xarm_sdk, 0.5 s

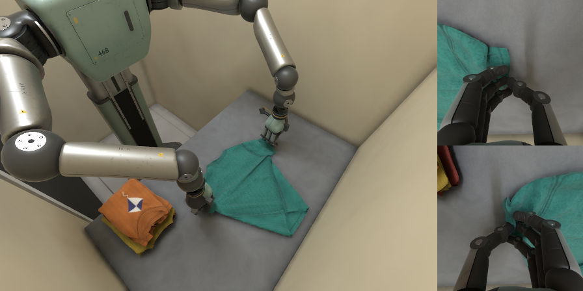R 590 -140 36, 6 5 -100, -11 99 4, 0, tips 0 -3 143, 23 14 145, 0 13 149, -23 -5 143. L 632 275 39, 6 -5 -100, 26 96 -3, 0, tips 0 3 143, 23 -11 146, 0 -10 149, -23 -1 145. Base. Camera 805 -291 785, -37 43 -82, 77 64 -2
right.set_servo_cartesian([589.9, -140.3, 36.2, 177.6, 3.5, -173.6])
right.set_gripper_position(0)
right.move_thumb(0.0, -2.7, 143.4)
right.move_index(23.0, 14.2, 144.8)
right.move_middle(0.0, 13.4, 148.8)
right.move_ring(-23.0, -5.5, 143.3)
left.set_servo_cartesian([632.4, 275.0, 38.6, -178.1, 4.1, 165.0])
left.set_gripper_position(0)
left.move_thumb(0.0, 3.0, 143.2)
left.move_index(23.0, -11.4, 146.0)
left.move_middle(0.0, -10.3, 148.6)
left.move_ring(-23.0, -1.2, 145.5)
base.move(0.0, 0.0, 0.0)

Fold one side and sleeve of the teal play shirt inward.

right.set_servo_cartesian([589.2, -136.0, 41.5, 177.6, 3.7, -173.8])
right.move_thumb(0.0, 8.6, 136.7)
right.move_index(23.0, 14.6, 144.7)
right.move_middle(0.0, -1.6, 143.2)
right.move_ring(-23.0, -6.8, 142.6)
left.set_servo_cartesian([632.7, 275.3, 40.3, -178.1, 4.1, 165.0])
left.set_gripper_position(9)
left.move_thumb(0.0, 13.2, 144.2)
left.move_index(23.0, -17.8, 146.7)
left.move_middle(0.0, -13.4, 147.4)
left.move_ring(-23.0, -11.1, 146.9)
